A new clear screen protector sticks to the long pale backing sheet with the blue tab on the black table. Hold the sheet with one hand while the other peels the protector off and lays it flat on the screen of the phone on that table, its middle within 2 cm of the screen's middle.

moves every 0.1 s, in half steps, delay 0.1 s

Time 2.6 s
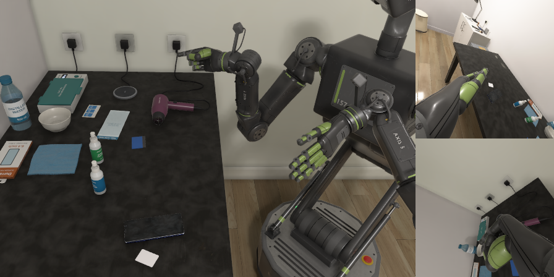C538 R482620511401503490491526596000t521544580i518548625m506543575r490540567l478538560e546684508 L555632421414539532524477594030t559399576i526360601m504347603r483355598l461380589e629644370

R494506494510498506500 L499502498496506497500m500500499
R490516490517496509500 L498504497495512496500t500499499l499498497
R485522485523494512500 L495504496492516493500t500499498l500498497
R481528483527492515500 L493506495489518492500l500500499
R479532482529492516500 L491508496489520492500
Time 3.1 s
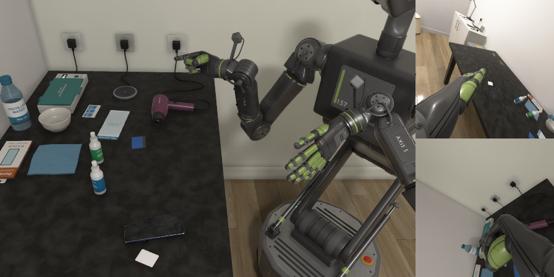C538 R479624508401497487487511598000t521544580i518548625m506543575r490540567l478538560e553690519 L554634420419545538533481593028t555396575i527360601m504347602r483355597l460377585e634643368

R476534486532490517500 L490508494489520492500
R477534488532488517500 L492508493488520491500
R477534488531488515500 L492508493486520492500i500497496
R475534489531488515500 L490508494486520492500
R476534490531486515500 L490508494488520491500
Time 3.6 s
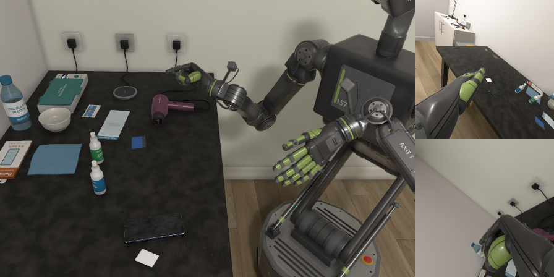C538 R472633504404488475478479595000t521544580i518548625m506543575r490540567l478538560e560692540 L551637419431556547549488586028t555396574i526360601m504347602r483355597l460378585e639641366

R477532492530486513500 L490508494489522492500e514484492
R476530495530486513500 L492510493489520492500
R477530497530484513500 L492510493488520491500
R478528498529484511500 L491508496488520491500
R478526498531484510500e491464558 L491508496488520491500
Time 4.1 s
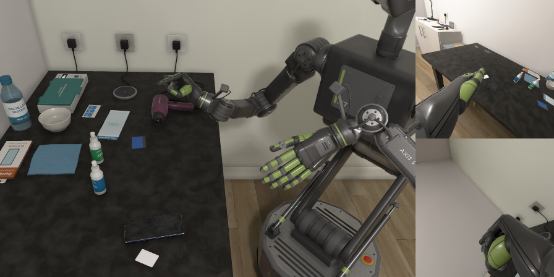C538 R465642501410486458469450581000t521544580i518548625m506543575r490540567l478538560e561686556 L548641417447567552564492576028t555396574i526360601m504347602r483355597l460378585e641638364

R478526498531484510500 L490510494488520491500
R479524500533482509500 L490508494489520492500
R479522500532482508500 L490508494489520492500
R479520500530482509500 L491510496486520492500
R479520500532482508500 L491510496486522492500
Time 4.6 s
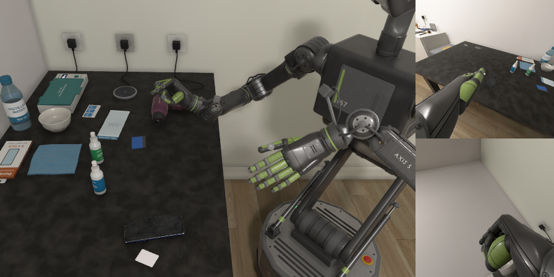C538 R459650500420494441464426557000t521544580i518548625m506543575r490540567l478538560e557675569 L546644416463576553577494563028t555396574i526360601m504347602r483355597l460378585e640635364

R480518502533484507500 L490508494488522491500
R483518503532484505500 L490508494488520491500
R483516503532482505500 L491510496489520492500
R483514503531482503500 L491510496489520492500
R483512503531484503500 L493510495488520491500
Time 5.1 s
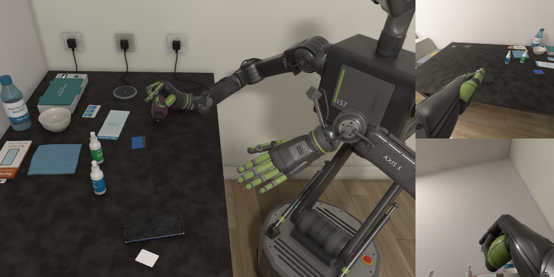C538 R453656500431510429461411525000t521544580i518548625m506543575r490540567l478538560e549659578 L543647415480585550588493547028t555396574i526360601m504347602r483355597l460378585e635632365

R485510502533484502500 L491508496488520491500
R484508500533484502500 L491508496489520492500
R482508501534486499500 L491510496487520493500
R482510501535488497500 L491510496486520492500
R482514501534490495500 L491508496488520491500
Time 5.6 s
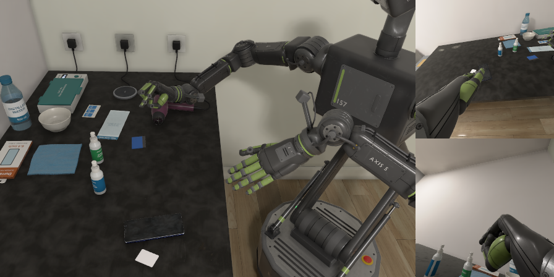C538 R448660500441533426461408491000t521544580i518548625m506543575r490540567l478538560e541642580 L540651414497591542595490530028t555396574i526360601m504347602r483355597l460378585e629630367

R482518501536494494500 L491508496488520491500
R484522500536496494500 L491510496488520491500
R486526499536498491500 L491510496489520492500
R487528498536502491500 L492510498487520493500
R491528496535506492500 L492510498486520492500
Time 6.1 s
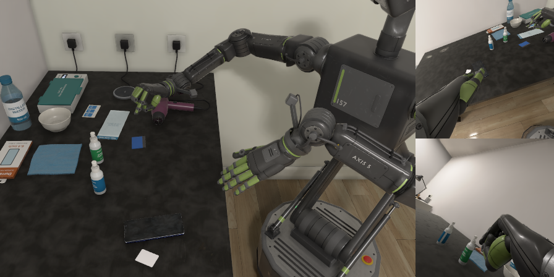C538 R443668501448559439456420460000t521544580i518548625m506543575r490540567l478538560e537634579 L538654412512595530598484512028t555396574i526360601m504347602r483355597l460378585e622627371

R494530494534508490500 L492510498488520491500
R497532495533512489500 L492510498488522491500
R500532496533512489500 L492510498489522492500
R504532495534512490500 L492510498487520493500
R505530497534514490500 L492510498486520492500
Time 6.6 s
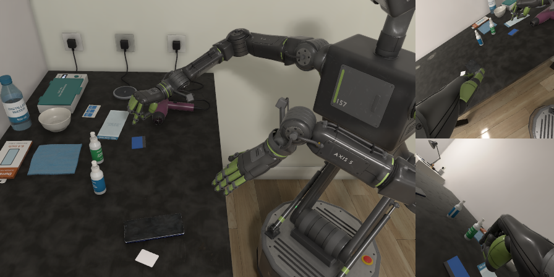C538 R441679501450580466445440442000t521544580i518548625m506543575r490540567l478538560e535635577 L535658411525596516597476494028t555396574i526360601m504347602r483355597l460378585e615625375

R506536499534514488500 L492510498488520491500
R505530502531512490500 L492508498489518492500
R507526501526510493500 L494506497490516494500
R508520502520508496500 L496504497493512495500e483486514
R505514502514506497500 L499504498495508496500
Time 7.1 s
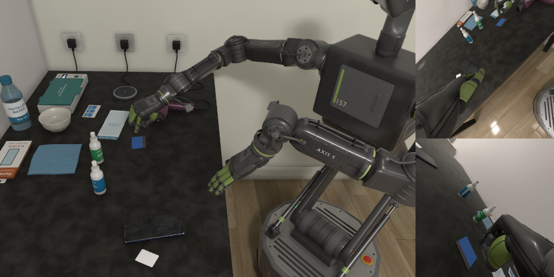C538 R442688502455589495433463435000t521544580i518548625m506543575r490540567l478538560e533642573 L533661410533594501593467481028t555396574i526360601m504347602r483355597l460378585e608622380

R504506500508504498500 L500500500497506499500
hold
hold
R503496501
hold
hold
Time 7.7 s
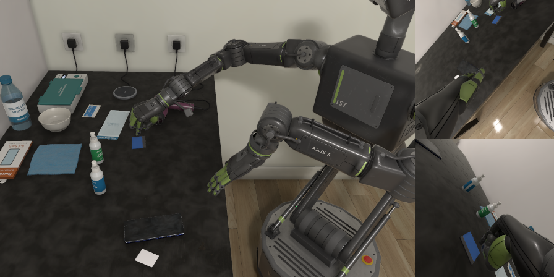C538 R443690502456590501431467435000t521544580i518548625m506543575r490540567l478538560e533643572 L532661410535594498592466478028t555396574i526360601m504347602r483355597l460378585e608622381

R504496500 L504498500
R505494502
L504496500
hold
R502498499
hold
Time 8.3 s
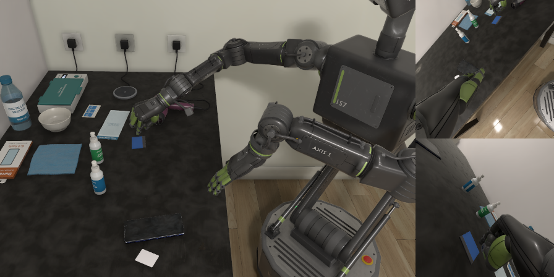C538 R443690503456590501431467435000t521544580i518548625m506543575r490540567l478538560e533642572 L533661410534594498592466478028t555396574i526359601m504347602r483355597l460378585e608621380

R501502497
R500506496
R500508496
R501506497503500501500 Li500497496
R502506499
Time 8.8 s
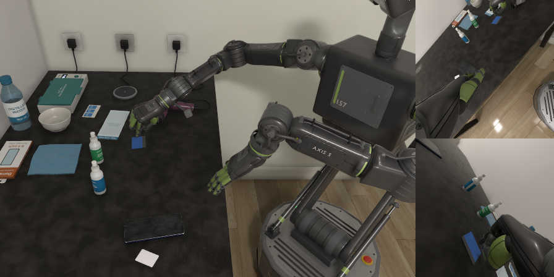C538 R443692502456590501431467435000t521544580i518548625m506543575r490540567l478538560e533644571 L533661410535594498592466479028t555396574i526359601m504347602r483355597l460378585e608621380

R503508498
R503510496
R503508496 Li501497496
R502508499
R502508499
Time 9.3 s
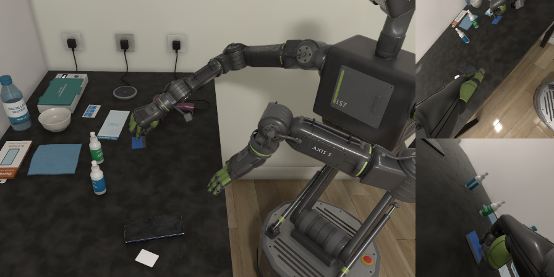C538 R443695501456590502431468435000t521544580i518548625m506543575r490540567l478538560e533647570 L533661410535594498592466478028t555396574i526359601m504347602r483355597l460378585e608621380

R502508499
R503508501
R504508500
R504508500
R503496501
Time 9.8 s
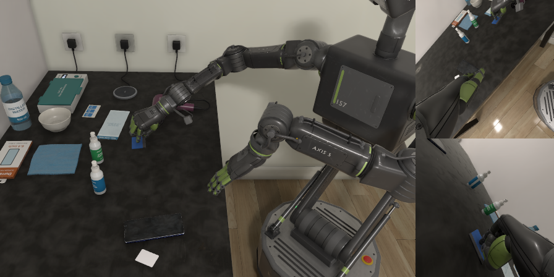C538 R442697501456590502431468435000t521544580i518548625m506543575r490540567l478538560e533648569 L533661410534594498592466478028t555396574i527359600m504347602r483355597l460378585e608621380

hold
hold
hold
hold
hold
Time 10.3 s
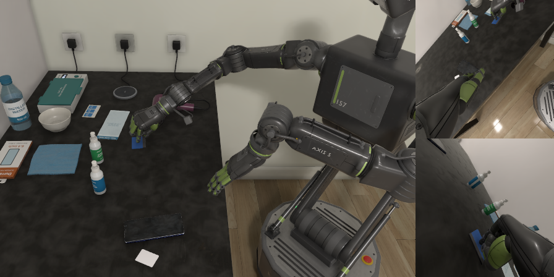C538 R442697501456590502431468435000t521544580i518548625m506543575r490540567l478538560e533648569 L533661410535594498592466478028t555396574i527359600m504347602r483355597l460378585e608621380

hold
R504500500
R505502502
R514504504
R523504508
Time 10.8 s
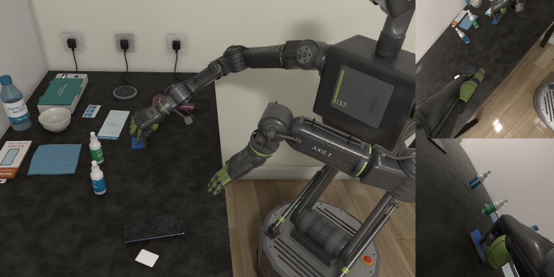C538 R443697502456590502431467435000t521544580i517549625m506543575r490540567l478538560e533648570 L533661410534594498592466478028t555396574i527359600m504347602r483355597l460378585e608621380

R529504511i500498499
R535504513
R531502510
R523502508i501493498
Ri501492497
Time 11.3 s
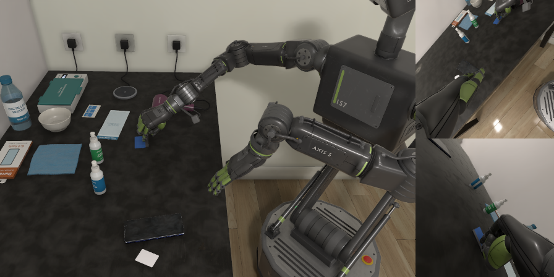C538 R450697504456590502432467435000t521544580i517551625m506543575r490540567l478538560e536644575 L533661410534594498592466479028t555396574i527359600m504347602r483355597l460378585e608621381

Ri501493498
R505504502i500496499
R505504502
hold
R503498501
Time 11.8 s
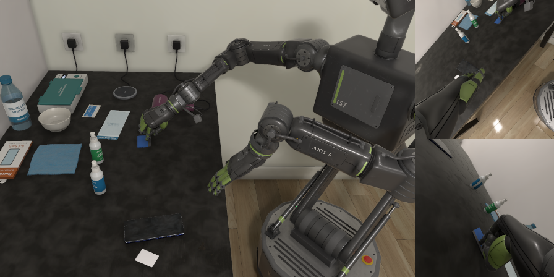C538 R450697504456590502431467435000t521544580i517547624m506543575r490540567l478538560e537644576 L533661410534594498592466478028t555396574i527359600m504347602r483355597l460378585e608621381

R503490501i500499500
R494480501
R480472502i500501500
R461472503i500502501
R443480509
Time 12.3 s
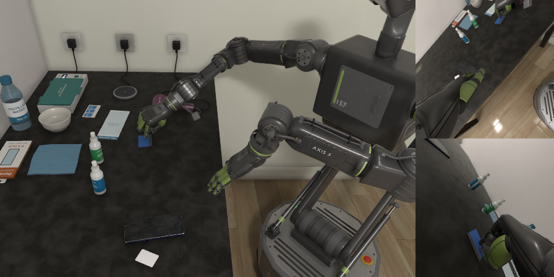C538 R447694505456590502431468435000t521544580i518546624m506543575r490540567l478538560e534642574 L533661410534594498592466478028t555396574i527359600m504347602r483355597l460378585e608621380

R431488511
R422492511498498501500
R422494511
R422494511500500500500
R434504509
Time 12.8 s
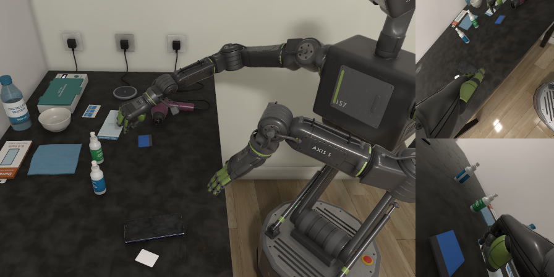C538 R426692508457590501431468435000t521544580i518548624m506543575r490540567l478538560e526646561 L533661410534594498592466478028t555396574i527359600m504347602r483355597l460378585e608621380

R448512506
R466514505
R481510503
R494504501
R500500500
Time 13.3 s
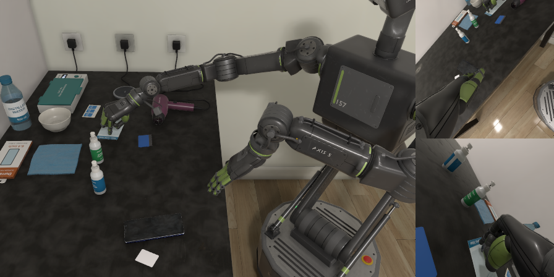C538 R415696509457590501431468435000t521544580i518548624m506543575r490540567l478538560e522649550 L533661410534594498592466478028t555396574i527359600m504347602r483355597l460378585e608621380

hold
hold
hold
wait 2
R505496497
hold
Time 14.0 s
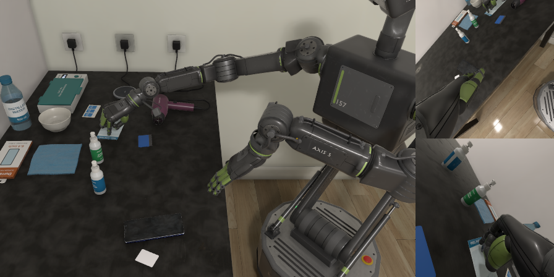C538 R415696509457590501431468435000t521544580i518548624m506543575r490540567l478538560e522650550 L533661410535594498592466479028t555396574i527359600m504347602r483355597l460378585e608621380

hold
hold
R501496502
R499496503499500503500
R497496504
R500502504
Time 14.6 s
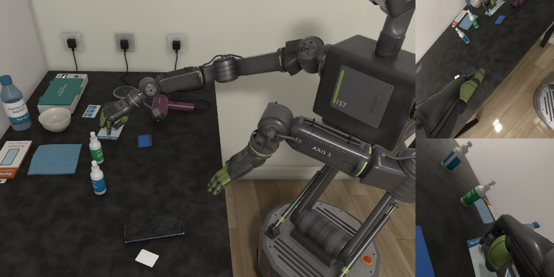C538 R414696510456590501431467435000t521544580i518548624m506543575r490540567l478538560e522650549 L533661410535594498592466478028t555396574i527359600m504347602r483355597l460378585e608621380

R502504503
R504506503
R504508500
R504508500
R504496500
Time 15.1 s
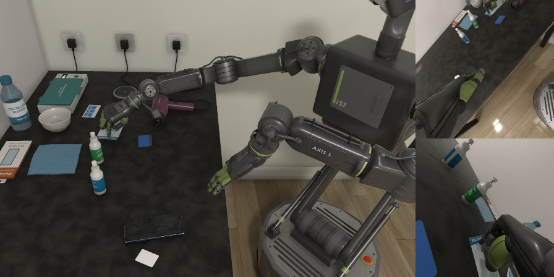C538 R414698510456590501432467435000t521544580i518548625m506543575r490540567l478538560e522651548 L533661410534594498592466478028t555396574i527359600m504347602r483355597l460378585e608621380

hold
hold
Ri499500500
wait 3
R503498501
R503500501
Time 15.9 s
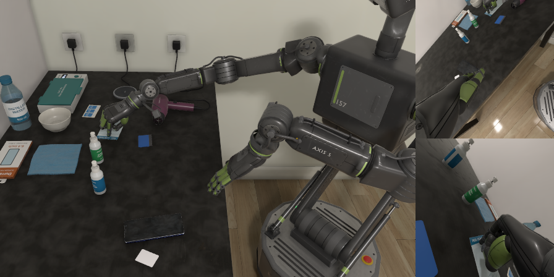C538 R414698511456590501432467435000t521544580i517548625m506543575r490540567l478538560e522651549 L533661410534594498592466478028t555396574i527359600m504347602r483355597l460378585e608621380

R505502497
R508504493
R514504483
R520502475
R525502468
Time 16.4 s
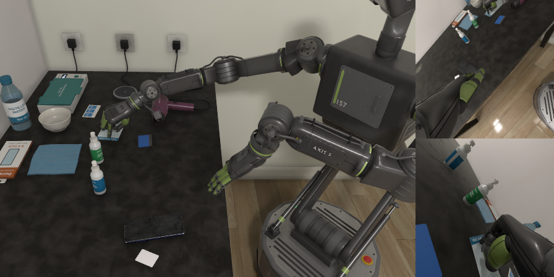C538 R416698508456590501432467435000t521544580i517549625m506543575r490540567l478538560e523651550 L533661410534594498592466478029t555396574i527358600m504347602r483355597l460378585e608621380

R529502461
R532502455
R536502453i500498499
R537502452
R537502452
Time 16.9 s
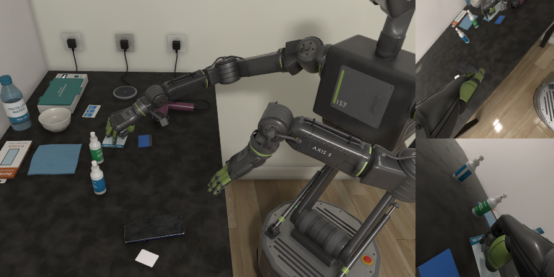C538 R424698496455590501432467435000t521544580i517548624m506543575r490540567l478538560e524653552 L533661410535594498592466478029t555396574i527358599m504347602r483355597l460378585e608621380

R533502456i500498499
R530502458i500499500
R524504469 Li500499499
R518502479i500498500
R511500487i500499500 Li500499498
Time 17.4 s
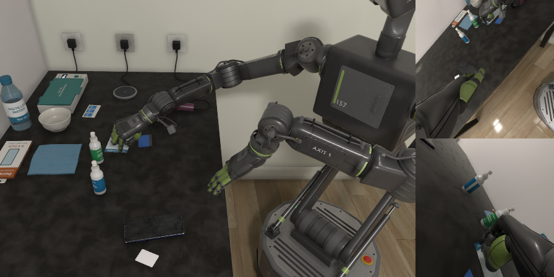C538 R430698487456590501432467435000t521544580i517547624m506543575r490540567l478538560e526656551 L533661410535594498592466478029t555396574i527358599m504347602r483355597l460378585e608621381

Li500499498
R505502497 Li500499499
Li500499499
Ri500501500
R503496498 Li500499498
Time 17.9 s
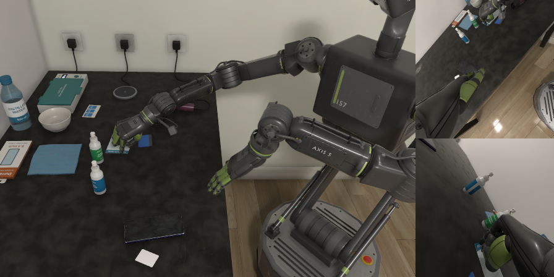C538 R430698487456590501432467435000t521544580i517547624m506543575r490540567l478538560e526656551 L533661410534594498592466478029t555396574i527358599m504347602r483355597l460378585e608621381

R504488500i499502501
R498478513i499502501 Li500499499
R491472530502500503500 Li500499499
R483478553508500507500i500501500
R478488572515500510500 Li500499498
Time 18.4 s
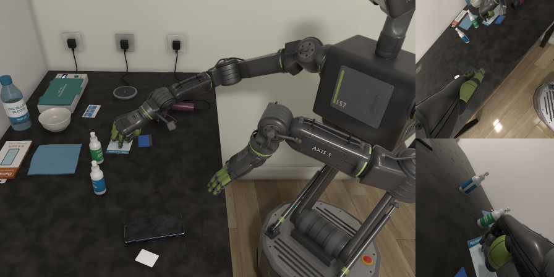C538 R428694493454589503432467434000t521544580i517548624m506543575r490540567l478538560e526653554 L533661410534594498592466478029t555396574i527358599m504347602r483355597l460378585e608621380

R476500575515500510500
R479506564512500509500i500499500 Li500499499
R486508544508500507500i500498500 Li500499499
R491510530i500499500
R497508515i500501500 Li500499498
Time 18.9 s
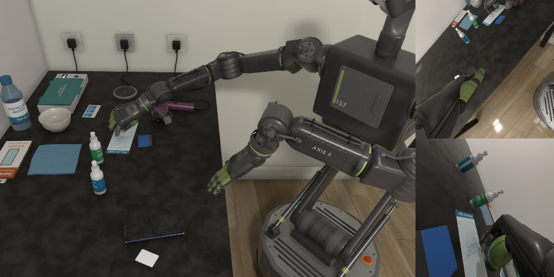C538 R422696509448585512434469431000t521544580i517547624m506543575r490540567l478538560e527650558 L533661410534594498592466479029t555396574i527358599m504347602r483355597l460378585e608621380

hold
Li500498497
Ri500502501 Li500499499
Ri500502501 Li500499499
R503498498 Li500499499
R503500498501500502500 Li500499498
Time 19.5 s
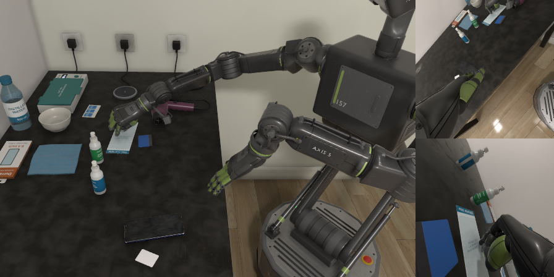C538 R422697509448585512434469431000t521544580i518547624m506543575r490540567l478538560e527650558 L533661410535594498592466479028t555396574i526359600m504347602r483355597l460378585e608621380

R504504500 Li500498497
R504508500
R503508501
R503496501i499501500
hold
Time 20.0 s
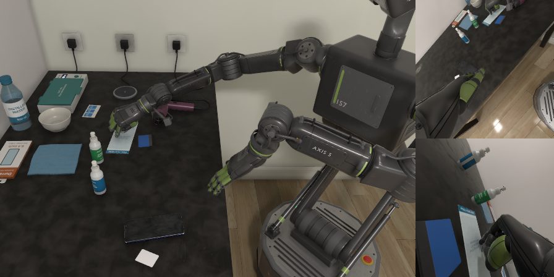C538 R422698509447584512435469431000t521544580i518548624m506543575r490540567l478538560e527651558 L533661410534594498592466478028t555396574i526360601m504347602r483355597l460378585e608621380

R502496499
hold
Ri500502501
hold
hold
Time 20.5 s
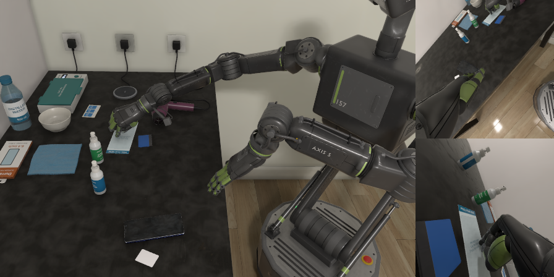C538 R422698509448584512435469431000t521544580i518547624m506543575r490540567l478538560e527651558 L533661410535594498592466478028t555396574i526360601m504347602r483355597l460378585e608621380

R503500501
R504502500
R506504494
R509504488
R517504477
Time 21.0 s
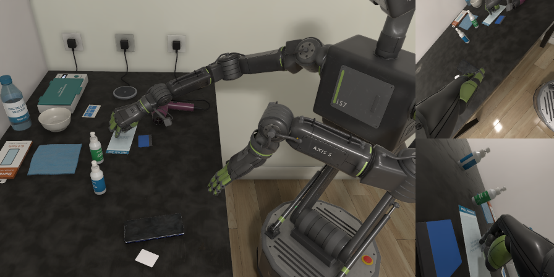C538 R422698508447584512435469431000t521544580i517549625m506543575r490540567l478538560e527652558 L533661410534594498592466479028t555396574i526360601m504347602r483355597l460378585e608621380

R521502468i500499500
R521502456
R518502446
R513502440
R505500435
